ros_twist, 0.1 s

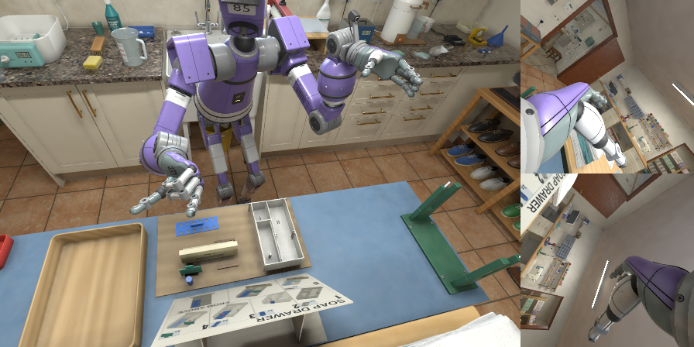R 623 -412 464, 70 -69 19, 61 71 35, 72, tips 15 -12 123, 16 105 124, 6 43 74, -10 40 66. L 563 139 565, 78 -63 3, -63 -78 2, 96, tips 15 12 123, 21 -106 124, 4 -106 125, -13 -107 122. Base. Camera 897 -399 863, -54 35 -77, 46 88 7

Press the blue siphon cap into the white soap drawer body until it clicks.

right_twist: {linear: {x: 0.087, y: 0.249, z: -0.181}, angular: {x: 1.06, y: 1.31, z: 0.79}}
right_gripper: {position: 0.071}
right_thumb: {thumb_x: 0.000, thumb_y: 0.000, thumb_z: 0.000}
right_index: {index_x: 0.000, index_y: 0.000, index_z: 0.000}
right_middle: {middle_x: 0.000, middle_y: 0.000, middle_z: 0.000}
right_ring: {ring_x: 0.000, ring_y: 0.000, ring_z: 0.000}
left_twist: {linear: {x: 0.000, y: 0.000, z: 0.000}, angular: {x: 0.00, y: 0.00, z: 0.00}}
left_gripper: {position: 0.096}
left_thumb: {thumb_x: 0.000, thumb_y: 0.000, thumb_z: 0.000}
left_index: {index_x: 0.000, index_y: 0.000, index_z: 0.000}
left_middle: {middle_x: 0.000, middle_y: 0.000, middle_z: 0.000}
left_ring: {ring_x: 0.000, ring_y: 0.000, ring_z: 0.000}
cmd_vel: {linear: {x: 0.000, y: 0.000}, angular: {z: 0.00}}
